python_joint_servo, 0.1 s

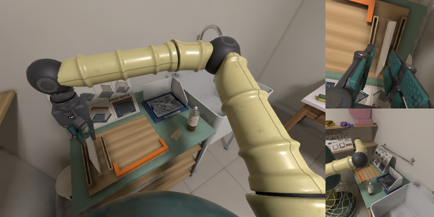R joints 107 -4 96 110 -72 -86 -97, 387 308 214, -2 4 -100, -53 85 4, 26. Torso joints 525. Base. Camera 133 6 599, 73 5 -68, 7 -100 0
arm.servo_j([1.861, -0.067, 1.679, 1.928, -1.264, -1.508, -1.693])
arm.gripper.move(0.026)
torso.move(0.525)
base.move(0.000, 0.000, 0.000)

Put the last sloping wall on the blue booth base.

arm.servo_j([1.828, -0.092, 1.651, 1.945, -1.309, -1.478, -1.720])
